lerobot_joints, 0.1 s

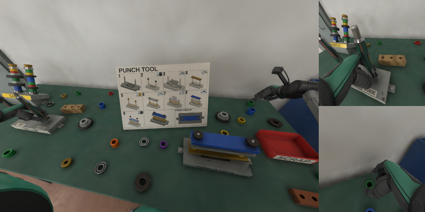R joints 61 32 -19 55 37 -56 43, 742 -389 57, 31 41 -86, 80 -60 0, 29, tips 15 16 124, 15 77 126, 6 43 75, -10 40 66, -22 39 60. L joints -31 55 59 83 83 -55 9, 373 692 65, 35 -28 -89, -74 -67 -8, 16, tips 18 -31 124, 24 -62 125, 7 -62 124, -10 -40 64, -21 -39 58. Torso joints 211. Base. Head 13 33. Camera 156 17 446, 72 19 -67, 23 -97 -4
{"right_j1.pos": 60.6, "right_j2.pos": 32.4, "right_j3.pos": -19.1, "right_j4.pos": 55.5, "right_j5.pos": 36.9, "right_j6.pos": -56.1, "right_j7.pos": 43.0, "right_grip.pos": 30, "right_thumb_x.pos": 15.1, "right_thumb_y.pos": 16.2, "right_thumb_z.pos": 124.3, "right_index_x.pos": 15.1, "right_index_y.pos": 77.5, "right_index_z.pos": 125.7, "right_middle_x.pos": 6.0, "right_middle_y.pos": 43.3, "right_middle_z.pos": 74.5, "right_ring_x.pos": -9.9, "right_ring_y.pos": 40.0, "right_ring_z.pos": 66.2, "right_little_x.pos": -21.6, "right_little_y.pos": 39.2, "right_little_z.pos": 59.7, "left_j1.pos": -30.9, "left_j2.pos": 55.0, "left_j3.pos": 59.3, "left_j4.pos": 83.2, "left_j5.pos": 82.8, "left_j6.pos": -54.7, "left_j7.pos": 8.9, "left_grip.pos": 16, "left_thumb_x.pos": 18.1, "left_thumb_y.pos": -31.3, "left_thumb_z.pos": 124.1, "left_index_x.pos": 23.7, "left_index_y.pos": -62.2, "left_index_z.pos": 125.4, "left_middle_x.pos": 6.8, "left_middle_y.pos": -61.9, "left_middle_z.pos": 124.0, "left_ring_x.pos": -9.9, "left_ring_y.pos": -40.2, "left_ring_z.pos": 64.4, "left_little_x.pos": -21.3, "left_little_y.pos": -39.1, "left_little_z.pos": 58.4, "t1.pos": 211.0, "forward.pos": 0.0, "left.pos": 0.0, "turn_left.pos": 0.0, "pan.pos": 13.2, "tilt.pos": 33.1}

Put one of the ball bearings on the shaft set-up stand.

{"right_j1.pos": 61.1, "right_j2.pos": 32.0, "right_j3.pos": -19.5, "right_j4.pos": 55.1, "right_j5.pos": 36.4, "right_j6.pos": -56.2, "right_j7.pos": 43.3, "right_grip.pos": 30, "right_thumb_x.pos": 15.3, "right_thumb_y.pos": 15.9, "right_thumb_z.pos": 124.2, "right_index_x.pos": 15.0, "right_index_y.pos": 77.6, "right_index_z.pos": 125.7, "right_middle_x.pos": 6.0, "right_middle_y.pos": 43.3, "right_middle_z.pos": 74.6, "right_ring_x.pos": -9.8, "right_ring_y.pos": 40.1, "right_ring_z.pos": 66.6, "right_little_x.pos": -20.5, "right_little_y.pos": 39.2, "right_little_z.pos": 59.8, "left_j1.pos": -29.2, "left_j2.pos": 54.9, "left_j3.pos": 55.0, "left_j4.pos": 80.3, "left_j5.pos": 83.5, "left_j6.pos": -52.6, "left_j7.pos": 6.8, "left_grip.pos": 17, "left_thumb_x.pos": 15.1, "left_thumb_y.pos": -31.4, "left_thumb_z.pos": 124.3, "left_index_x.pos": 23.6, "left_index_y.pos": -62.0, "left_index_z.pos": 125.4, "left_middle_x.pos": 6.4, "left_middle_y.pos": -62.1, "left_middle_z.pos": 125.5, "left_ring_x.pos": -10.0, "left_ring_y.pos": -40.4, "left_ring_z.pos": 64.7, "left_little_x.pos": -21.0, "left_little_y.pos": -39.1, "left_little_z.pos": 58.4, "t1.pos": 210.1, "forward.pos": 0.2, "left.pos": 0.1, "turn_left.pos": 0.0, "pan.pos": 13.2, "tilt.pos": 33.1}
